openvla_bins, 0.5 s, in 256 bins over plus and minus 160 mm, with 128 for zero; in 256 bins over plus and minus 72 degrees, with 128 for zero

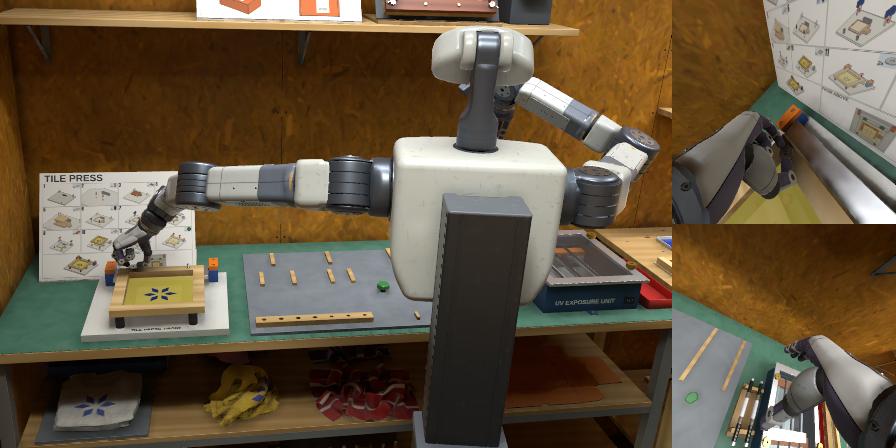R 394 -195 1848, -4 93 36, 4 -36 93, 96, tips 15 -12 123, 21 106 124, 4 106 125, -13 107 122, -28 104 102. L -533 117 1860, -4 93 37, 99 7 -7, 9, tips 17 -30 107, 18 -62 108, 7 -45 63, -10 -42 56, -22 -42 51. Base. Camera 869, 4 -93 -36

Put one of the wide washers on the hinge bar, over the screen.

128 128 128 128 128 128 255 128 128 128 128 128 128 128 128 128 128 128 128 128 128 128 128 133 130 128 128 128 28 128 134 131 127 120 131 128 128 128 128 128 128 128 128 128 128 128 128
